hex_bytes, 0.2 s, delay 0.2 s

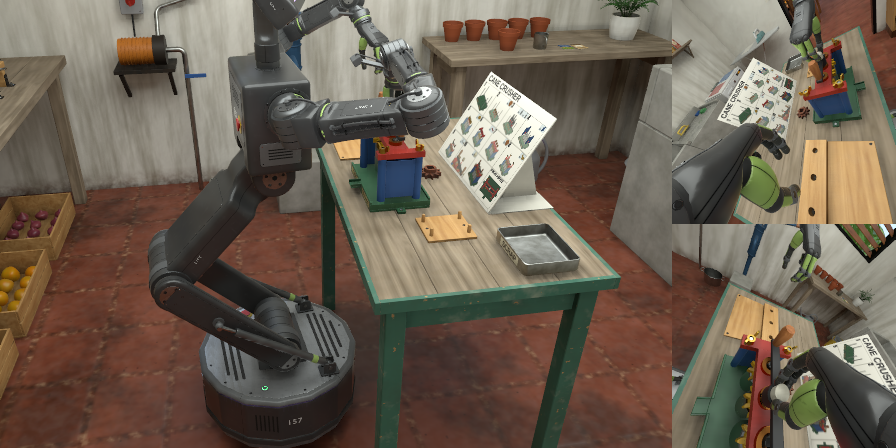R 152 595 1605, -3 100 -3, 26 4 96, 17, tips 15 30 124, 24 61 126, 7 62 125, -10 43 56, -22 42 50. L 113 557 1955, -1 100 0, -70 0 71, 45, tips 15 -17 124, 23 -77 125, 6 -77 125, -10 -40 66, -21 -39 60. Base. Camera 1615, 0 50 86, 100 0 0

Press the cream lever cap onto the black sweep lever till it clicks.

800800800800800800C107F97978108088508077FE849809800800800800800800800800800800800800886800800800800800800800800800800800800800800800800800800
